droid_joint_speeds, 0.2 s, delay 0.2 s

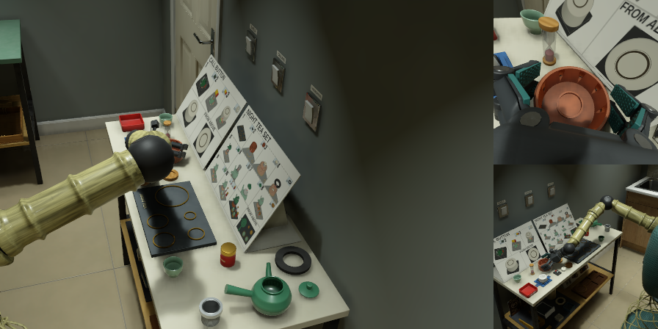R joints 109 8 58 94 35 40 98, 886 227 38, 75 40 -53, 48 -88 1, 112. Torso joints 488. Base. Camera 125 -1215 1099, 51 65 -57, 82 -57 7

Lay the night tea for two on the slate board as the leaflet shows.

[0.01, 0.00, 0.00, 0.01, 0.00, 0.01, 0.00, 0.17, 0.000, 0.000, 0.000, 0.00]
